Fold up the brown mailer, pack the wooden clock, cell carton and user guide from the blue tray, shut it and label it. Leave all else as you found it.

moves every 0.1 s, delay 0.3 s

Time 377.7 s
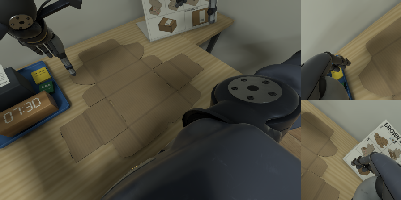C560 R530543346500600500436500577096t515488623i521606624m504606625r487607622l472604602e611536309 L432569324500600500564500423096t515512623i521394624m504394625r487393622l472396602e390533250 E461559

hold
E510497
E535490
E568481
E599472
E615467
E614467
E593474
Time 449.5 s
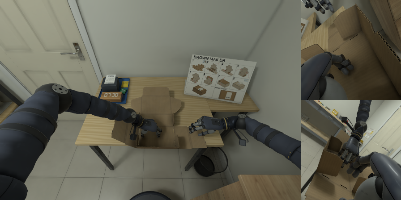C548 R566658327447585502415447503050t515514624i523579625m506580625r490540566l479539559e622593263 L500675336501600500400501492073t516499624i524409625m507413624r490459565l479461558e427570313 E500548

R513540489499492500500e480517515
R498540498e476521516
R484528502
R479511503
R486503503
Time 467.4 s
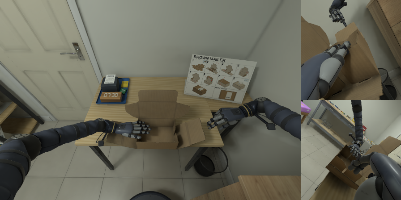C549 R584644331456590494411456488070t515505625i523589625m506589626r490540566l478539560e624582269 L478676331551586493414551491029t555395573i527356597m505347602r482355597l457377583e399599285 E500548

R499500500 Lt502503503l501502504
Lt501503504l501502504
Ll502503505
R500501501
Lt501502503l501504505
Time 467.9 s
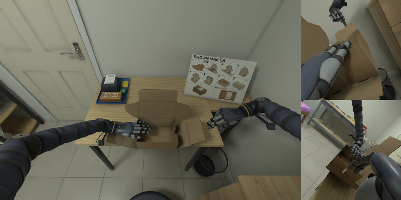C549 R584644331457590494411456488070t515505625i523589625m506589626r490540566l478539560e624581269 L478676331551586492414550491029t555396574i527356597m505347602r482355597l458376582e399599286 E500548

R500502501 Lt501502503l500504505
R507513501500500502500 Ll500504505
R515528501499500505500 Ll500504505
R510536501499500506500 Ll499503504
R499535502499500506500 Ll499503504
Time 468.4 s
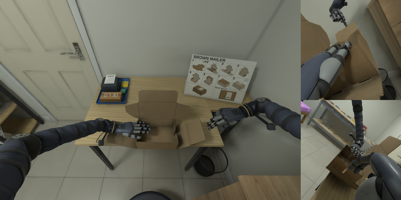C549 R584644331456590494411456488070t515505625i523589625m506589626r490540566l478539560e623583270 L478676331551586492414550491030t556396575i527356597m505347602r482355597l460376583e399599286 E500548

R484528502499500505500 Ll499504505
R473520502499500504500 Lt501502502
R468505501500501504500 Ll499505506
R469489501500502504500 Lt502502502
R470481500499503504500e512500482 Lt502502502l498505506
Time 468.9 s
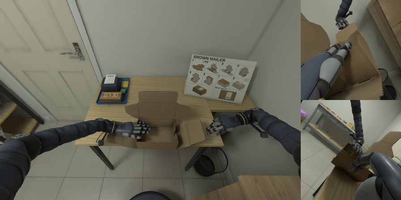C549 R583660330447584493416446489070t515505625i523589625m506589626r490540566l478539560e612594276 L478675331551586493414551492030t555396575i527356597m505347602r482355597l461376584e399599286 E500548

R469479500499505504500e511502481 Ll498506506
R468481500500506504500e510500482 Lt502502501l498505505
R467483500500507504500e510498485 L498512498l498506506
R465487500500507503500m501500499 Lt502501501
R464490499500506501500 Lt504502501
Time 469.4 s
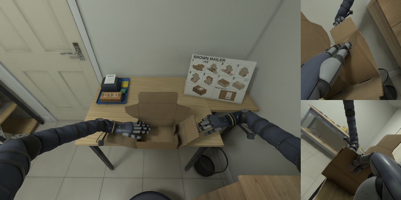C549 R567654330441581495420441493070t515505625i523589625m506589626r490540566l478539560e616595270 L478675332551586493414551492030t555396575i527356597m505347602r482355597l461376585e398599286 E500548

R463494500500506500500 Ll498504504
R462498501500505500500m500501500 Lt502502502
R463505501 Lt501502502l498504504
R465512502e488511508
R471519503
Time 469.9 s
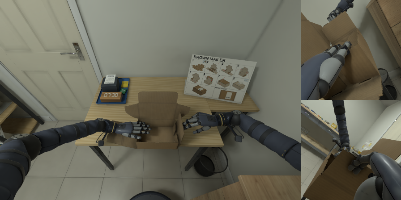C549 R547647330439579502421439503069t515505625i523589625m507589625r490540566l478539560e619596264 L478675331551586493414551492029t556396574i527356597m505347602r482355597l460378586e399599286 E500548

R479522504 Lt504503502
R488516503i501502500
R495507502i500501500 Lt505503502
Lt505503502
hold
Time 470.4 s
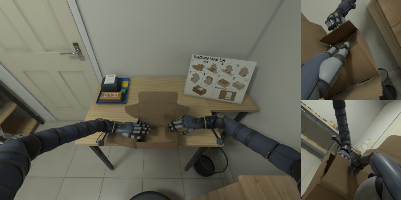C549 R532655330438579503421438504069t515505625i523589625m507589625r490540566l478539560e612602267 L478675331551586493414551492030t555396574i527356597m505347602r482355597l460378586e399599286 E500548

Lt503503502l498504505
Rt500502500i500498500m500498501 Lt501502502
R497503502499500494500t500510500i500489500m500489501 Ll498504505
R494506502499500486500t500511500i500488500m500488500 Lt495500503
R493508502499500481500t500498500i500488500m500488500 Lt500501502l498506506
